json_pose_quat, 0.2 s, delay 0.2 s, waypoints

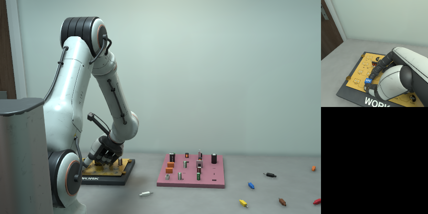R 666 133 47, -11 62 -78, 99 8 -8, 0, tips 31 48 177, 30 82 178, 8 57 91, -14 53 83, -30 54 77. Base. Camera -658 -344 593, 96 14 -23, 13 -99 -3
{"arm": {"position": [0.666, 0.133, 0.047], "rotation": [0.268, -0.650, -0.683, -0.199], "gripper": 0.000, "thumb": [0.031, 0.048, 0.177], "index": [0.030, 0.082, 0.178], "middle": [0.008, 0.057, 0.091], "ring": [-0.014, 0.053, 0.083], "little": [-0.030, 0.054, 0.077]}, "base": [0.000, 0.000, 0.000]}

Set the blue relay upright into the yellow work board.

{"arm": {"position": [0.666, 0.133, 0.045], "rotation": [0.272, -0.647, -0.684, -0.197], "gripper": 0.001, "thumb": [0.032, 0.054, 0.175], "index": [0.030, 0.077, 0.176], "middle": [0.008, 0.058, 0.091], "ring": [-0.014, 0.053, 0.084], "little": [-0.029, 0.053, 0.078]}, "base": [0.000, 0.000, 0.001]}
